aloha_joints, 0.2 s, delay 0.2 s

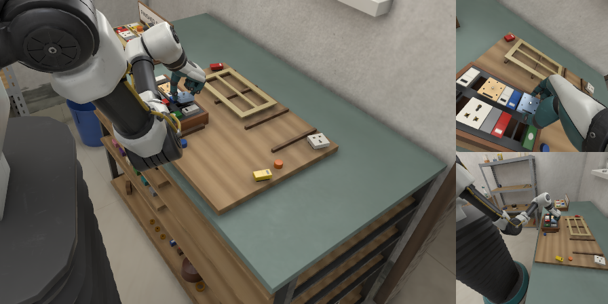R joints 14 19 87 -7 -85 73, 477 -421 105, 9 17 -98, 31 -94 -14, 25, tips 15 18 124, 14 72 125, 6 45 63, -10 42 56, -22 41 51. Torso joints 438. Base. Camera -459 -249 743, 70 -24 -67, -28 -96 4
[0.249, 0.326, 1.515, -0.120, -1.477, 1.265, 0.26, 0.015, 0.018, 0.124, 0.014, 0.072, 0.125, 0.006, 0.045, 0.063, -0.010, 0.042, 0.056, -0.022, 0.041, 0.051, 0.438, 0.000, 0.000, 0.000]

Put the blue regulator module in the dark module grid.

[0.259, 0.322, 1.478, -0.116, -1.456, 1.264, 0.10, 0.016, 0.040, 0.119, 0.017, 0.052, 0.120, 0.006, 0.045, 0.063, -0.010, 0.042, 0.056, -0.021, 0.040, 0.052, 0.438, 0.000, 0.000, 0.000]
